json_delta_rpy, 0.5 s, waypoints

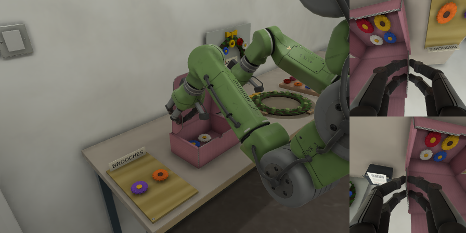R 536 -113 160, 60 8 -80, -17 99 -3, 0, tips 18 -8 146, 18 6 146, -18 7 146, -18 -7 146. L 538 99 160, 60 -9 -80, 18 98 3, 0, tips 19 8 146, 18 -6 146, -18 -7 146, -18 7 146. Base. Camera -17 548 516, 71 -55 -45, -64 -76 -8

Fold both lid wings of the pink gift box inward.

{"right": {"position": {"x": -32.2, "y": 10.6, "z": -34.5}, "rotation": {"roll": 8.2, "pitch": -25.0, "yaw": -15.0}, "thumb": {"thumb_x": 0.0, "thumb_y": 9.8, "thumb_z": -4.3}, "index": {"index_x": 0.0, "index_y": -9.6, "index_z": -4.6}, "middle": {"middle_x": 0.0, "middle_y": -12.8, "middle_z": -6.6}, "ring": {"ring_x": 0.0, "ring_y": 11.7, "ring_z": -5.6}}, "left": {"position": {"x": -32.5, "y": -10.6, "z": -33.4}, "rotation": {"roll": -8.3, "pitch": -24.9, "yaw": 14.9}, "thumb": {"thumb_x": 0.0, "thumb_y": -9.5, "thumb_z": -4.5}, "index": {"index_x": 0.0, "index_y": 11.0, "index_z": -5.2}, "middle": {"middle_x": 0.0, "middle_y": 15.0, "middle_z": -7.3}, "ring": {"ring_x": 0.0, "ring_y": -15.1, "ring_z": -7.5}}}
